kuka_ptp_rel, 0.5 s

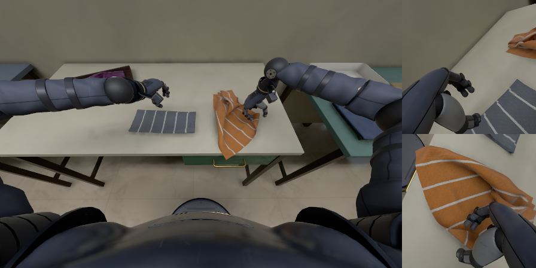R joints 84 47 -93 92 87 -78 -31, 528 -263 921, -11 -53 -84, 22 82 -54, 44, tips 15 18 125, 23 76 126, 7 76 125, -10 40 66, -21 39 59. L joints 100 56 -112 120 38 -46 72, 558 164 993, 24 -8 -97, -92 31 -25, 40, tips 15 -20 124, 24 -74 126, 6 -74 125, -10 -40 66, -21 -39 60. Torso joints 705. Base. Head 0 57. Camera 120 0 1402, 54 0 -84, 0 -100 0

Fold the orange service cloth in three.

R: PTP_REL {A1 -1.88, A2 -4.89, A3 -2.96, A4 -2.90, A5 -3.87, A6 -2.41, A7 -2.05}
L: PTP_REL {A1 -0.01, A2 0.00, A3 -0.01, A4 -0.06, A5 0.02, A6 0.05, A7 -0.03}
